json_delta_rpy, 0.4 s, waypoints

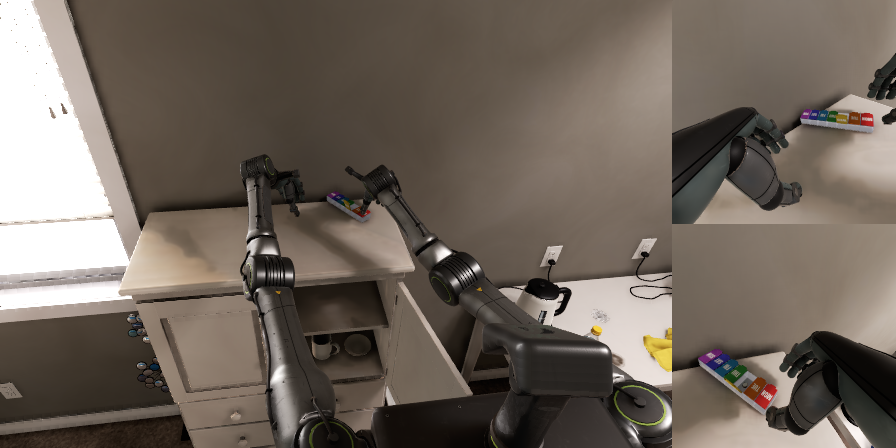R 931 19 1379, 32 21 -92, 73 -67 11, 59, tips 18 17 148, 25 94 149, 5 93 150, -15 94 145, -32 97 130. L 938 256 1392, 2 -31 -95, -97 21 -9, 58, tips 18 -18 148, 25 -94 149, 5 -94 149, -15 -95 145, -33 -97 130. Camera -192 285 2140, 80 -11 -59, -13 -99 1

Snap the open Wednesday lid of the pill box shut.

{"right": {"position": {"x": 19.8, "y": 17.2, "z": -29.3}, "rotation": {"roll": 0.9, "pitch": -0.6, "yaw": -1.3}, "index": {"index_x": 0.0, "index_y": -0.5, "index_z": 0.5}, "middle": {"middle_x": 0.0, "middle_y": -0.1, "middle_z": -0.4}, "ring": {"ring_x": 0.0, "ring_y": -0.2, "ring_z": 0.0}, "little": {"little_x": 0.0, "little_y": -0.3, "little_z": -0.2}}, "left": {"position": {"x": 0.1, "y": 0.2, "z": -0.1}, "thumb": {"thumb_x": 0.1, "thumb_y": 0.7, "thumb_z": -0.2}, "index": {"index_x": 0.0, "index_y": -0.1, "index_z": 0.0}, "middle": {"middle_x": 0.0, "middle_y": 0.7, "middle_z": 0.6}, "ring": {"ring_x": 0.0, "ring_y": 0.2, "ring_z": 0.0}, "little": {"little_x": 0.0, "little_y": 0.3, "little_z": -0.2}}}
